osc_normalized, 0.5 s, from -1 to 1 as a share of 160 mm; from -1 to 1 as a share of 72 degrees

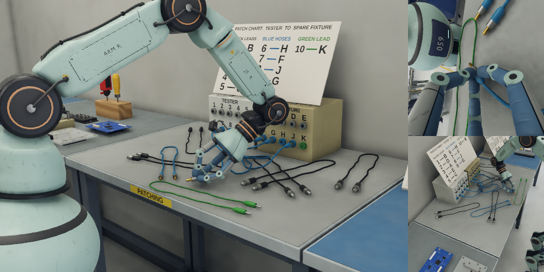R 352 -80 29, -68 39 -62, 54 -31 -78, 6, tips 0 -10 146, 12 4 144, -11 3 144. Base. Camera -370 -846 415, 67 69 -26, 71 -70 -4

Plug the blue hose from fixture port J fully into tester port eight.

[0.009, -0.004, 0.120, 0.000, 0.000, 0.000, 1.00, 0.000, -0.042, 0.014, 0.000, 0.000, 0.000, 0.000, 0.000, 0.000, 0.000, 0.000, 0.000]
